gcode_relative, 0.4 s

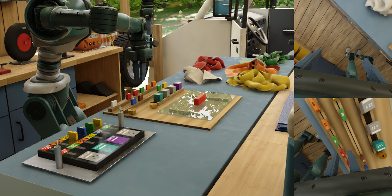R 380 -143 96, 0 0 -100, 75 -66 0, 25. L 411 325 234, 0 0 -100, 0 -100 0, 110. Base. Camera 468 -1590 435, -4 96 -29, 100 3 -3

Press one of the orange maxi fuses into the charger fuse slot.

T1 G91 G1 X23.1 Y67.6 Z-23.1 A0.0 B-0.4 C11.4 S24.7
